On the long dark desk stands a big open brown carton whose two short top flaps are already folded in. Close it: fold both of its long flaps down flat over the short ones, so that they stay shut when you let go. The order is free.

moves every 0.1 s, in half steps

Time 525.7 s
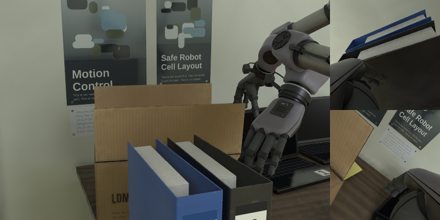C513 R565573556500600500467500594096t515488623i526605624m505606625r484606622l460602603e632475501 L550574441491599509570500571096t515512623i526395624m505394625r484394622l460398603e586517374

hold
R507500507500502500500 L500492504499506502500
R519502522501504498500 L500480512497514505500
R535502539504506498500 L501468522496522507500
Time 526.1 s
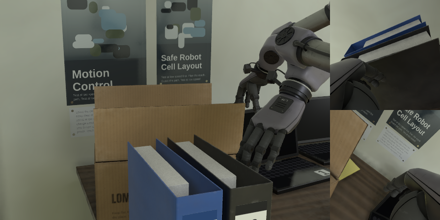C513 R567574558501600501468500595096t515488623i526605624m505606625r484606622l460602603e633476501 L549571443489599508575503566096t515512623i526395624m505394625r484394622l460398603e588517374

R547502549506508499500 L495462530495530508500
R552500556506510499500 L489458536495534511500
R555500559505510496500 L485456538494534513500
R552500549505508496500 L482460536494534513500
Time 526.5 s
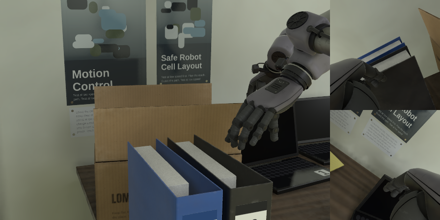C513 R579574570503600504475497597096t515488623i526605624m505606625r484606622l460602603e637477505 L547562450484599507588511546096t515512623i526395624m505394625r484394622l460398603e596517377

R541500540504506498500 L479464537494534513500
R524498525503504499500 L475466539494534513500
R512500510 L475468539494534513500
L473472540494534513500
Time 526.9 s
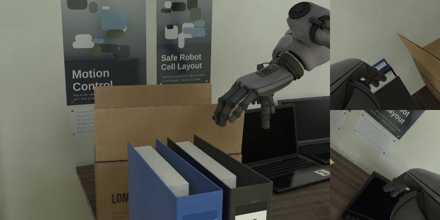C513 R583574574503600506477495597096t515488623i526605624m505606625r484606622l460602603e640477507 L542555458477597507595521522096t515512623i526395624m505394625r484394622l460398603e597518379

L470474540494534513500
L469478542495534511500
L466480542495534511500
L466484542495534511500
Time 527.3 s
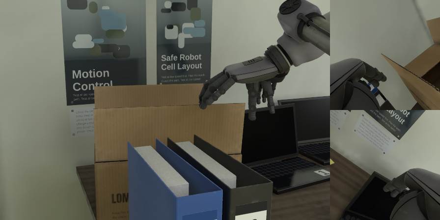C513 R583574574503600506477495597096t515488623i526605624m505606625r484606622l460602603e640477507 L536551466472596509596528500096t515512623i526395624m505394625r484394622l460398603e588519379

L466486542495534511500
L466492542494536510500
L463496543494536510500
L465502544495534511500
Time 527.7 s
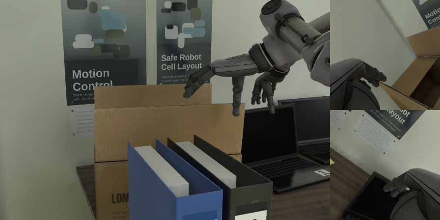C513 R583574574503600506477495597096t515488623i526605624m505606625r484606622l460602603e640477507 L527549476467593513589536472096t515512623i526395624m505394625r484394622l460398603e573519380

L466506542495532511500
L472512537495530511500
L477514528495526508500
L486512519498518503500
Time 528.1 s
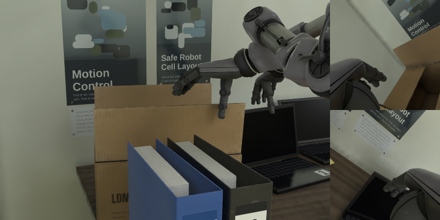C513 R583574574503600506477495597096t515488623i526605624m505606625r484606622l460602603e640477507 L522551484463592516579540453096t515512623i526395624m505394625r484394622l460398603e563517380

hold
L499502502
hold
hold
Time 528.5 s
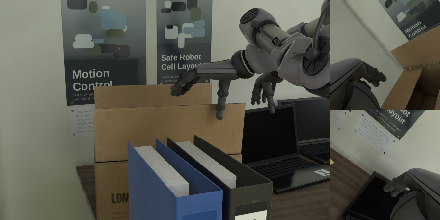C513 R583574574503600506477495597096t515488623i526605624m505606625r484606622l460602603e640477507 L521552484464592517578540452096t515512623i526395624m505394625r484394622l460398603e560517380

L499502516
L494506543502502501500
L491510575
L486514593502504501500
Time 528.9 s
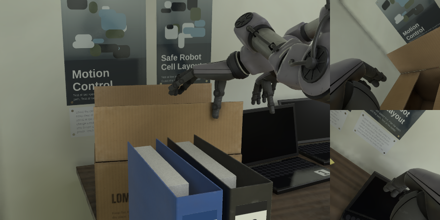C513 R583574574503600506477495597096t515488623i526605624m505606625r484606622l460602603e640477507 L520554495463591518578541452096t515512623i526395624m505394625r484394622l460398603e563520388

L488524599
L487538596502504501500
L489554585
L491572575502504501500
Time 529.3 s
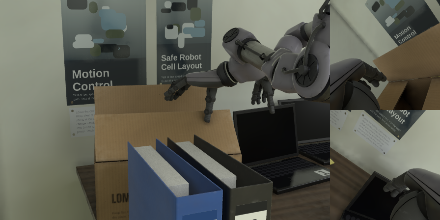C513 R583574574503600506477495597096t515488623i526605624m505606625r484606622l460602603e640477507 L517563514463591519576541450096t515512623i526395624m505394625r484394622l460398603e567523408

L495576553
L498576534503504499500
L501560517
L501548506502502501500
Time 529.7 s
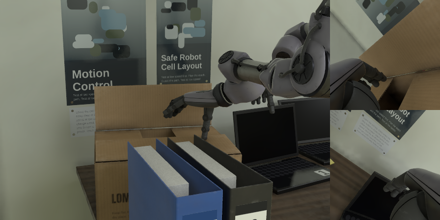C513 R583574574503600506477495597096t515488623i526605624m505606625r484606622l460602603e640477507 L517576521464591521575542449096t515512623i526395624m505394625r484394622l460398603e569523418

L501528503
hold
Lt503498501
L501516491t503497501
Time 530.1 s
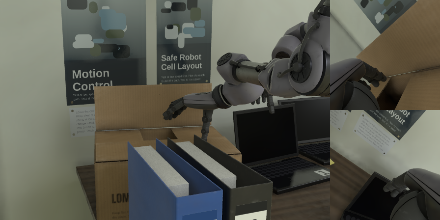C513 R583574574503600506477495597096t515488623i526605624m505606625r484606622l460602603e640477507 L517577522465591521575541448096t513514622i526395624m505394625r484394622l460398603e569523419

Lt504497501
L499502502504500505500
L499482516505500508500t505497501
L497454538506500509500
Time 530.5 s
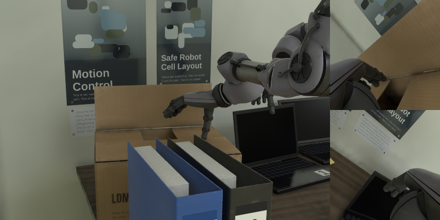C513 R583574574503600506477495597096t515488623i526605624m505606625r484606622l460602603e640477507 L517576523464591522575542448096t516512623i526395624m505394625r484394622l460398603e569523420

L498428556509502508500t501500500
L498418563509504508500t498501500
L500420564507504507500
L501422567507504507500
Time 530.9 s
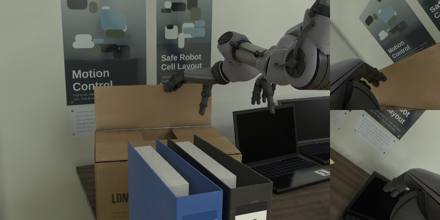C513 R583574574503600506477495597096t515488623i526605624m505606625r484606622l460602603e640477507 L516561536460587528571548449096t516512623i526395624m505394625r484394622l460398603e569521428

L503424570507502507500
L505428574506502506500
L506434577506504506500
L505442581506504506500
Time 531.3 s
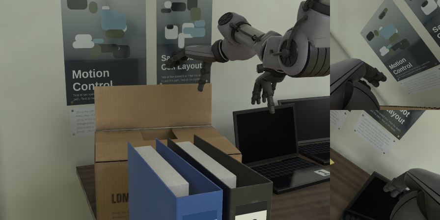C513 R583574574503600506477495597096t515488623i526605624m505606625r484606622l460602603e640477507 L517544553456584533567555450096t515512623i526395624m505394625r484394622l460398603e570517441

L508452585507504507500
L513478588507504507500
L513516584506504506500
L513544562506504506500
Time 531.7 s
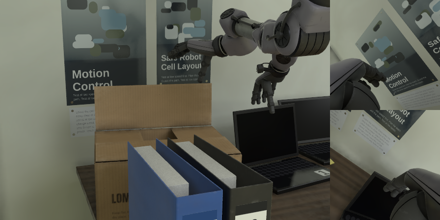C513 R583574574503600506477495597096t515488623i526605624m505606625r484606622l460602603e640477507 L519541570454581537564559451096t515512623i526395624m505394625r484394622l460398603e571509457

L508554536507502504500
L506546513503502502500
L502524504
hold
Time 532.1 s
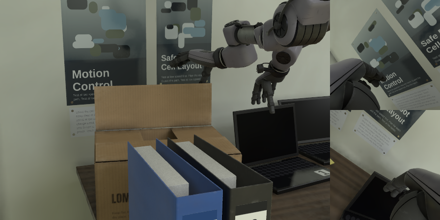C513 R583574574503600506477495597096t515488623i526605624m505606625r484606622l460602603e640477507 L520549575453579540562562451096t515512623i526395624m505394625r484394622l460398603e572504464

hold
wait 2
L503504473498498499500
L507508443496498495500
L511518415493498493500
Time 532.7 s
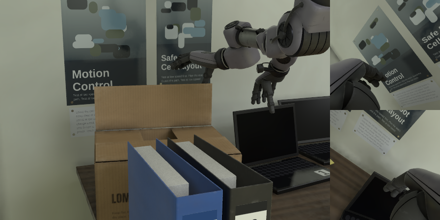C513 R583574575503600506477495597096t515488623i526605624m505606625r484606622l460602603e640477507 L521550569454580538563560451096t515512623i526395624m505394625r484394622l460398603e573509458

L511520408492498490500
L511532408492498490500
L511546412492498490500
L508566420489498491500
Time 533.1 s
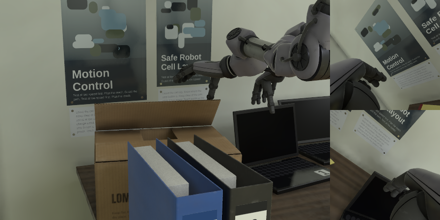C513 R583574574503600506477495597096t515488623i526605624m505606625r484606622l460602603e640477507 L524558548459586532568552448096t515512623i526395624m505394625r484394622l460398603e575519440

L507578433489498491500
L504578455494498491500
L503570473495498492500
L500556486494498494500
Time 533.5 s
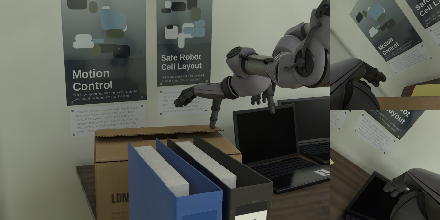C513 R583574574503600506477495597096t515488623i526605624m505606625r484606622l460602603e640477507 L525574539464589527572545447096t515512623i526395624m505394625r484394622l460398603e575521433

L500540493
L498522499
hold
hold
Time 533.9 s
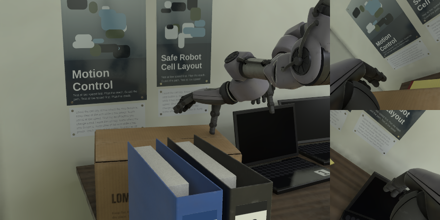C513 R583574574503600506477495597096t515488623i526605624m505606625r484606622l460602603e640477507 L524577539466590526573543446096t514513623i526395624m505394625r484394622l460398603e574520434

hold
L503484495500502500500
L503458495t502499501
L503428495502502501500t501500500
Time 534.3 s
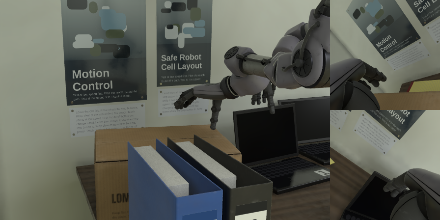C513 R583574574503600506477495597096t515488623i526605624m505606625r484606622l460602603e640477507 L525571538466591526572542445096t515512623i526395624m505394625r484394622l460398603e573521432

L506412494500502500500
L512406489498504499500
L515410488499504497500
L518422486
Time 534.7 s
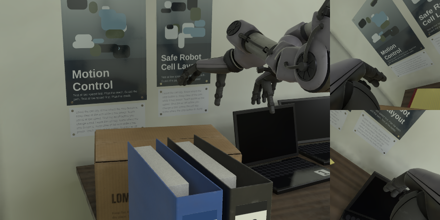C513 R583574574503600506477495597096t515488623i526605624m505606625r484606622l460602603e640477507 L528552536468591526572541444096t516512623i526395624m505394625r484394622l460398603e574522427

L517442487499502497500
L513470491
hold
L500498500
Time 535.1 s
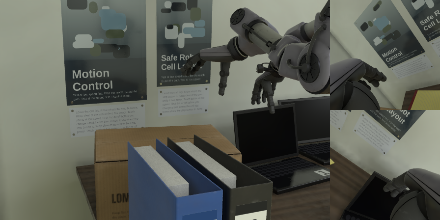C513 R583574574503600506477495597096t515488623i526605624m505606625r484606622l460602603e640477507 L530547534469592526572540443096t516512623i526395624m505394625r484394622l460398603e574523425

hold
hold
hold
hold
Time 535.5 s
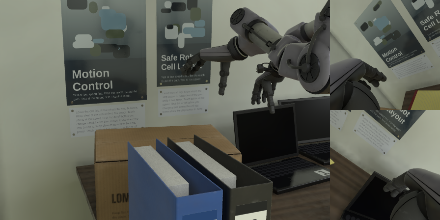C513 R583574574503600506477495597096t515488623i526605624m505606625r484606622l460602603e640477507 L530547534469592526572540443096t516512623i526395624m505394625r484394622l460398603e574522426

hold
hold
hold
hold
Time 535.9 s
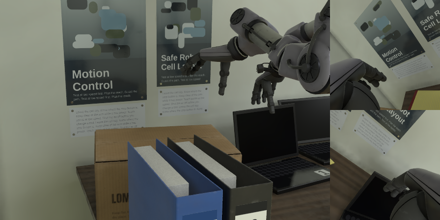C513 R583574574503600506477495597096t515488623i526605624m505606625r484606622l460602603e640477507 L530547534469592526572540443096t516512623i526395624m505394625r484394622l460398603e574522426

done
